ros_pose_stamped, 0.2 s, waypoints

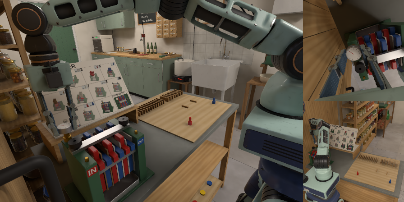R 508 441 247, 0 0 -100, -10 -100 0, 38. Base. Camera 23 571 486, 63 -67 -38, -74 -67 -4
pose: {position: {x: 0.5082, y: 0.4410, z: 0.2465}, orientation: {x: 0.999, y: -0.048, z: 0.001, w: 0.001}}
gripper: {position: 0.0380}
base: {forward: 0.0000, left: 0.0000, turn_left: 0.000}

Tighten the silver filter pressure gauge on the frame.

pose: {position: {x: 0.5080, y: 0.4418, z: 0.2472}, orientation: {x: 0.959, y: -0.284, z: 0.001, w: 0.002}}
gripper: {position: 0.0291}
base: {forward: -0.0001, left: 0.0003, turn_left: 0.000}
